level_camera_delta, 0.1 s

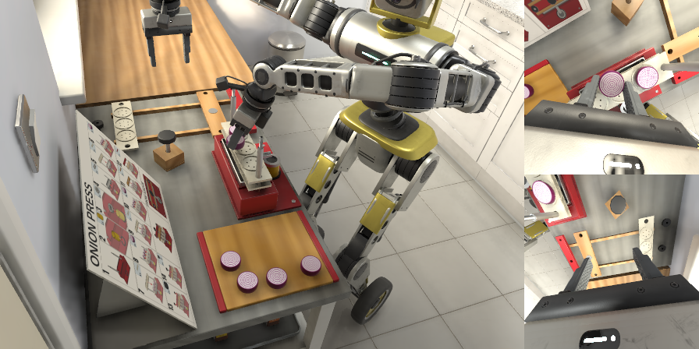R -197 529 993, 0 100 0, -94 0 -33, 72. L -20 644 832, -32 94 12, 35 1 94, 43. Base. Camera 801, 4 67 74, 100 -6 0

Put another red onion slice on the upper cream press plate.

R500500500500500500500 L521511516501501500498 B500500500
